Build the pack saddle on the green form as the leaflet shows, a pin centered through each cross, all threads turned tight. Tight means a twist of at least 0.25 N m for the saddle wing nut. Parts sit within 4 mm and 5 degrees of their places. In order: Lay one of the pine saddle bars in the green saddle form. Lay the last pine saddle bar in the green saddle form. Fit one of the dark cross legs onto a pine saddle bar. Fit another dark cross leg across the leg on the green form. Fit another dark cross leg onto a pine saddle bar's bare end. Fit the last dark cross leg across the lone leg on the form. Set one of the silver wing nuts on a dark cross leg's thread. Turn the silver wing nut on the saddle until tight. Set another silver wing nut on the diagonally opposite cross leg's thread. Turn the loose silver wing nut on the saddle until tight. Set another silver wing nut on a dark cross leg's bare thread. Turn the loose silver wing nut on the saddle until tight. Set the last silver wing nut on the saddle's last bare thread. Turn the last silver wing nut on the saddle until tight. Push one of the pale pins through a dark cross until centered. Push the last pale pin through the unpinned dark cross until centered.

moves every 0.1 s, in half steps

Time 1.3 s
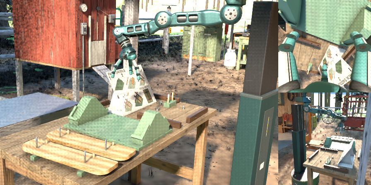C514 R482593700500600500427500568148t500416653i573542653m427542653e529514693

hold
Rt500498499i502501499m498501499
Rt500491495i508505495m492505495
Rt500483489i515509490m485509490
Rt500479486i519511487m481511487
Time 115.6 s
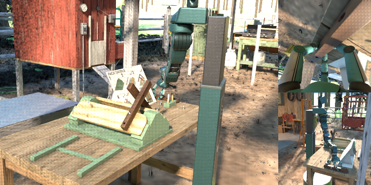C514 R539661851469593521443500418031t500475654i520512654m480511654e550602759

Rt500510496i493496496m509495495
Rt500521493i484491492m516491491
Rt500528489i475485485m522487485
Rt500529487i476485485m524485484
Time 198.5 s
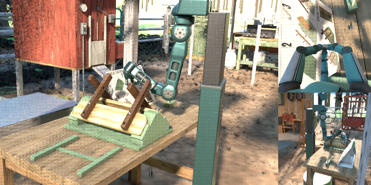C514 R490619767517575564529558424011t500485651i513507651m490506650e543615701

Rt501522487i478481482m518489488
Rt501521487i478481482m518489488
Rt501521487i479481482m518489488 B499500497
Rt501521487i478481482m518489488 B498500491
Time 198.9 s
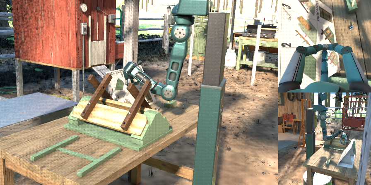C514 R490619767517575564529558424011t500485651i513507651m490506650e543615701

Rt501522487i478480481m518489488 B496500483
Rt501522487i477480481m518489488 B494500475
Rt501522487i478480481m518489488 B493500469
Rt501521487i479480482m517489488 B491500462
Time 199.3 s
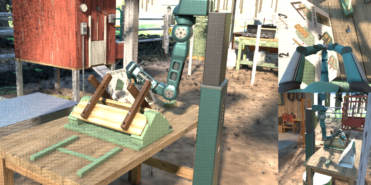C514 R497619771521575563524558422011t500485651i513507651m490506650e545615702

R502500501t501521488i479480482m517489489 B490500456
Rt501522487i479480482m517489489 B488501450
Rt501522487i478480481m517489489 B487501444
R502498501t501522487i479480482m517489489 B485501439
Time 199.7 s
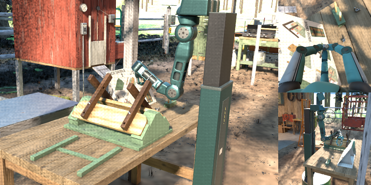C514 R513619779530575559514558420011t500485651i513507651m489506650e552615704

Rt501521488i479480482m517489489 B484501434
Rt501521488i479480482m517489489 B483501429
Rt501521487i479480482m516489489 B482501425
R500500500t501522487i479480482m516490489 B481501421
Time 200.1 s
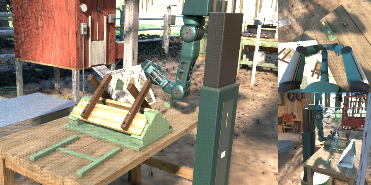C514 R534619785539575553500558418011t500485651i513507651m489506650e561615705

Rt501522487i479480482m516490489 B480502418
Rt501522487i479480482m516490490 B480502415
Rt501521487i479480482m516490489 B479502413
Rt501521487i479480482m516490490 B479502411
